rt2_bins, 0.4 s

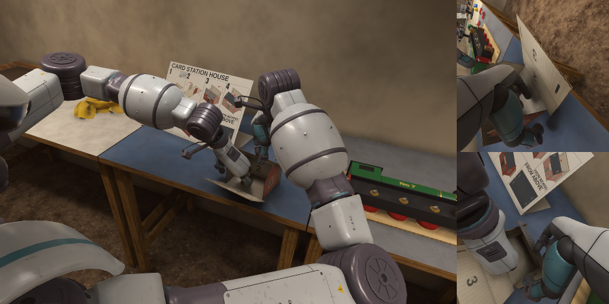R 754 -170 130, -22 -15 -96, 82 51 -27, 39, tips 22 17 145, 22 98 146, 8 54 93. L 737 -86 26, 42 28 -86, -9 96 27, 40, tips 22 -17 146, 22 -99 147, 8 -54 93. Base. Camera 103 -441 615, 71 42 -56, 52 -85 2

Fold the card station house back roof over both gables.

0 126 127 120 128 128 128 172 128 128 128 128 129 128 128 128 128 128 128 128 128 128 128 157 128 128 128 128 128 128 128 128 128 128 128 128
